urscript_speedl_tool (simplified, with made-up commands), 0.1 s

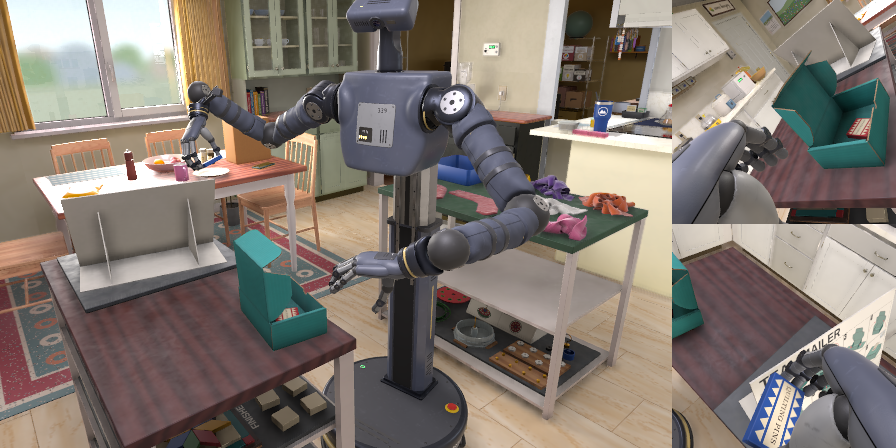R -405 321 1488, 39 92 -3, -53 20 -83, 70, tips 15 5 125, 21 90 125, 4 91 125, -13 90 122, -27 87 109. L 33 469 865, -39 91 18, 83 42 -37, 71, tips 15 -4 125, 21 -90 126, 4 -90 125, -12 -91 121, -27 -91 108. Base. Camera 1468, -1 34 94, 100 2 0

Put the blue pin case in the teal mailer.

right: speedl(in_tool([0.228, 0.062, 0.038, 0.06, 0.09, -0.29]), a=5)
right: rq_move(107)
right: set_thumb([0.000, 0.000, 0.000])
right: set_index([0.000, 0.000, 0.000])
right: set_middle([0.000, 0.000, 0.000])
right: set_ring([0.000, 0.000, 0.000])
right: set_little([0.000, 0.000, 0.000])
left: speedl(in_tool([0.000, 0.000, 0.000, 0.00, 0.00, 0.00]), a=5)
left: rq_move(66)
left: set_thumb([0.000, 0.000, 0.000])
left: set_index([0.000, 0.000, 0.000])
left: set_middle([0.000, 0.000, 0.000])
left: set_ring([0.000, 0.000, 0.000])
left: set_little([0.000, 0.000, 0.000])
set_base([0.000, 0.000, 0.00])
